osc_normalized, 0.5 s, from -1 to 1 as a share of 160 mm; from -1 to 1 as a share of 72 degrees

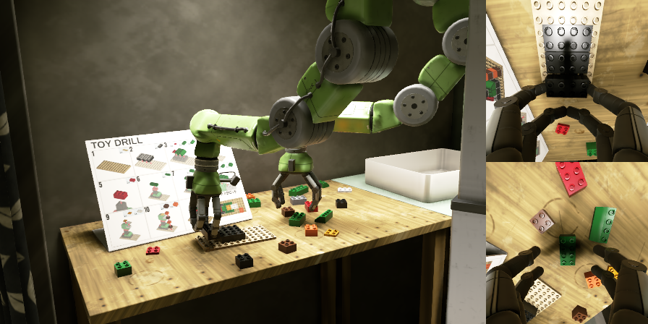R 400 -129 58, 0 0 -100, -96 -27 0, 80, tips 19 -48 146, 18 48 147, -18 48 147, -18 -48 147. L 514 138 46, 5 10 -99, -85 52 1, 57, tips 18 36 146, 18 -37 146, -18 -6 139, -18 6 139. Base. Camera -233 901 427, 61 -77 -20, -79 -62 -4

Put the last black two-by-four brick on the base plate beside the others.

[0.000, 0.000, 0.000, 0.000, 0.000, 0.000, -0.27, 0.000, 0.000, 0.000, 0.000, 0.000, 0.000, 0.000, 0.000, 0.000, 0.000, 0.000, 0.000, -0.003, -0.002, -0.028, -0.002, 0.003, 0.006, 0.33, 0.000, 0.000, 0.000, 0.000, 0.000, 0.000, 0.000, 0.000, 0.000, 0.000, 0.000, 0.000, 0.000, 0.000, 0.000]
